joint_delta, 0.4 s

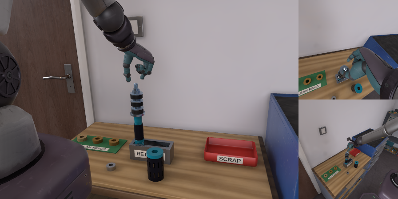R joints -16 25 -17 111 135 -6 -86, 597 8 308, 24 28 -93, 76 -65 0, 21, tips 15 21 125, 16 72 126, 6 43 74, -10 40 66, -21 39 60. Torso joints 787. Base. Camera -117 -279 466, 90 31 -30, 31 -95 -5

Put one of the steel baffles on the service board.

R488506485503499510506500i500500500m500500500r500500500l501500500 B500500500
